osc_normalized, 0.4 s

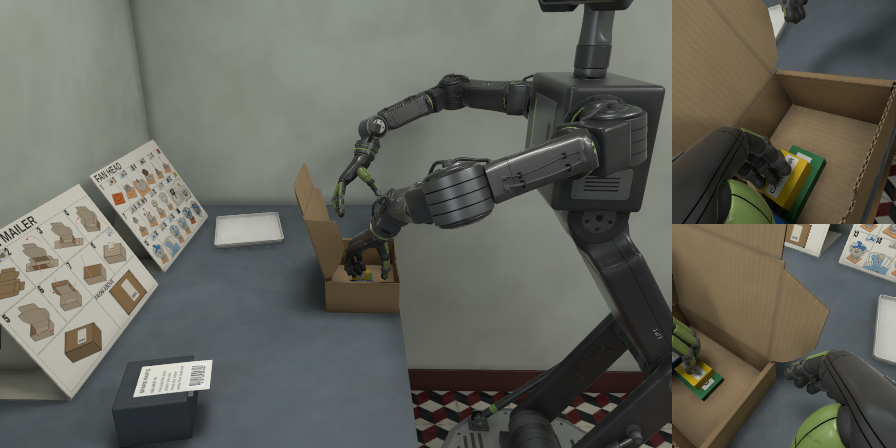R 487 -182 145, -36 41 -83, 91 33 -24, 96, tips 15 -12 123, 22 105 124, 4 106 125, -12 106 122, -27 103 103. L 447 27 54, -13 -13 -98, -84 54 4, 49, tips 15 -14 124, 21 -79 125, 4 -78 125, -12 -82 122, -27 -81 109. Base. Camera 398 1140 605, 11 -93 -36, -99 -11 -2

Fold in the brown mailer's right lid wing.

[0.158, -0.106, 0.061, 0.158, 0.325, -0.212, -0.99, 0.000, 0.000, 0.000, 0.000, 0.000, 0.000, 0.000, 0.000, 0.000, 0.000, 0.000, 0.000, 0.000, 0.000, 0.000, 0.000, 0.000, 0.000, 0.000, 0.000, 0.000, -0.27, 0.000, 0.000, 0.000, 0.000, 0.000, 0.000, 0.000, 0.000, 0.000, 0.000, 0.009, 0.001, 0.000, 0.000, 0.000, 0.000, 0.000, 0.000]
